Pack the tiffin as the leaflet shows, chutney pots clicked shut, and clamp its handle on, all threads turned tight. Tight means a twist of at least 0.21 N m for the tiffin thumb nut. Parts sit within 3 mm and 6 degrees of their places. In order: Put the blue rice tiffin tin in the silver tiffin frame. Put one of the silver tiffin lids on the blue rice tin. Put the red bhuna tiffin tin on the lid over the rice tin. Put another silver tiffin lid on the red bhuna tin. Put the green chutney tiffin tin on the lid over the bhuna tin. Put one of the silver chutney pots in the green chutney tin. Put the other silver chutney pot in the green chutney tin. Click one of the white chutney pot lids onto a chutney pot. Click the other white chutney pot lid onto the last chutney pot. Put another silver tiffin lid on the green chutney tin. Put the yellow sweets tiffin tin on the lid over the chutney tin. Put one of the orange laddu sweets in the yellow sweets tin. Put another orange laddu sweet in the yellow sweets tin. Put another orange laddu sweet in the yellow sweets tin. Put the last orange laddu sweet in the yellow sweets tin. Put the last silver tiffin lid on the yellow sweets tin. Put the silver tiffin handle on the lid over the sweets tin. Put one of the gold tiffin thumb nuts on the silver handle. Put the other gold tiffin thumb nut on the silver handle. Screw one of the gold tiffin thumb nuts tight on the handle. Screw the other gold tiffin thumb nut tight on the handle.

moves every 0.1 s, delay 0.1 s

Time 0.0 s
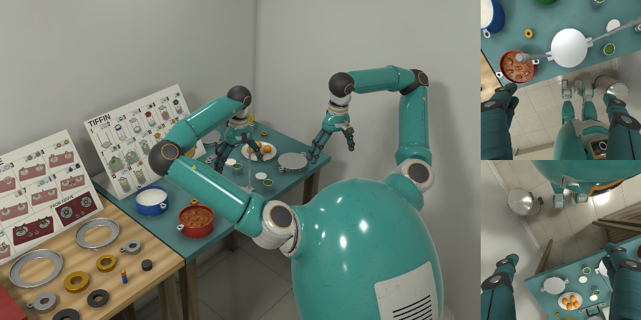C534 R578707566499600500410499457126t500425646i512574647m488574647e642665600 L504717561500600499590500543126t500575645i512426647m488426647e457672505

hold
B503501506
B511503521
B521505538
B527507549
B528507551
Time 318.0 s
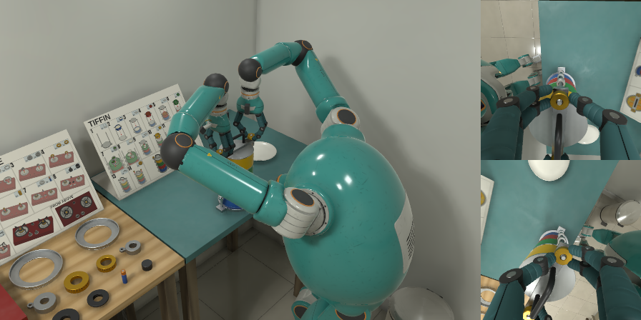C534 R513708596501600500596499474016t500485644i512519646m488517646e557661654 L489711570502600499430503572024t500520645i512480646m488479647e466663500

L501500501t500487494i500509496m500513496
Lt500485492i500511495m500515495
Lt500482491i500512495m500516494
L501499500500502500500t500481491i500513495m500517494
L501499500500512500500t500478490i500515494m500519493
L501499500500522500500m500519493
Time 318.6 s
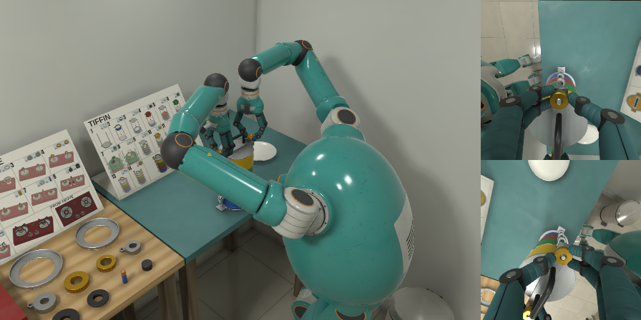C534 R513708596501600500596499474016t500485644i512519646m488517646e557661654 L489711570502600498431503572018t500518644i512483645m488482646e466663500

L500500500501527500500t500479490i500513496
L499500500501527500500t500476489i500517494m500518493
L499501499501526500500t500473486i500521491m500520491
L498502499500522501500t500471484i500526489m500521490
L497502498500514501500i500527488m500518491
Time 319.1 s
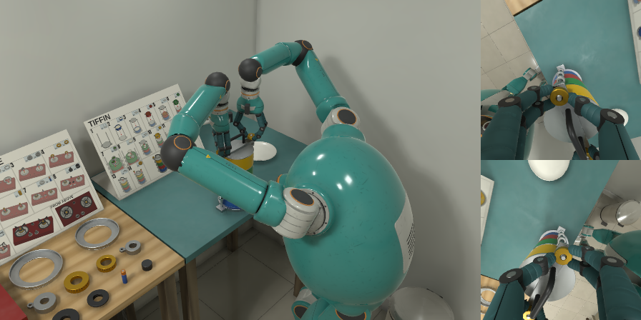C534 R513708595501600500596499474016t500485644i512519646m488517646e557661653 L490711571503600499471502596016t500517644i512480646m488486646e466666502

L496502499501506500500t500471484m500516492
R499500500 L499500500500498500500
L500500500
hold
Rt500528485i500473487
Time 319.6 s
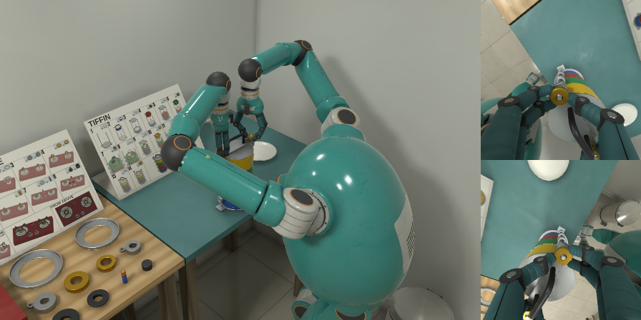C534 R513708595501600500596499473016t500485644i512519646m488517646e557661653 L490711571502600497478503598016t500517644i512480646m488487645e466667503

hold
L499501500t500483492i500516494m500509496
L498503499t500498500i500502500m500501500
L497504498t500501500i500499500m500499500
L497504498500499500500t500502500i500497500m500498500
Lt500502500i500496501m500497500
L498503500500499500500
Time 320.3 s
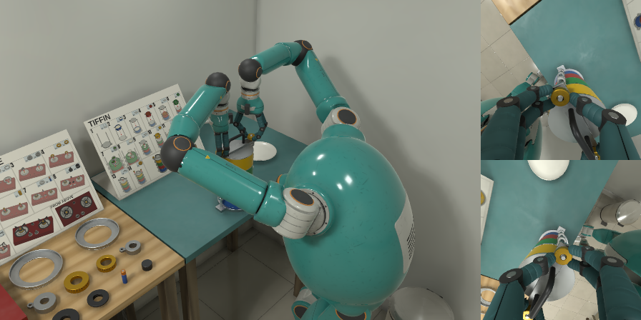C534 R513708595501600500596499473016t500485644i512519646m488517646e557661653 L490711571502600498478502598021t500520645i512479646m488485646e465667502

L499502500500497500500
L499502500500494500500t500500499i500499500
L499502500500490500500m500501499
L499501500500485500500
L500500500500480500500
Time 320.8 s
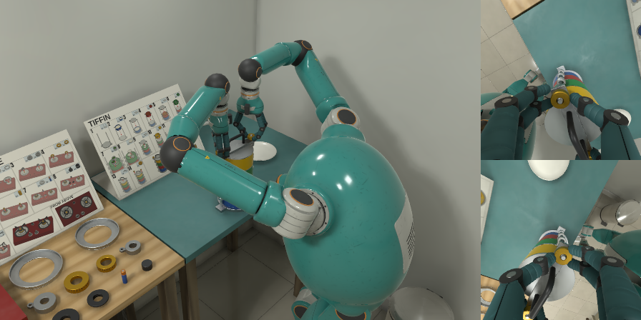C534 R513708595501600500596499473016t500485644i512519646m488517646e557661653 L489712571502600498466502594025t500522644i512476647m488482646e465667502

L500500500499479500500t500499500i500501500
L499500500499479500500i500502500m500502500
L499500500500479500500m500501500
L499500500500483501500
L500500500500492501500t500499500
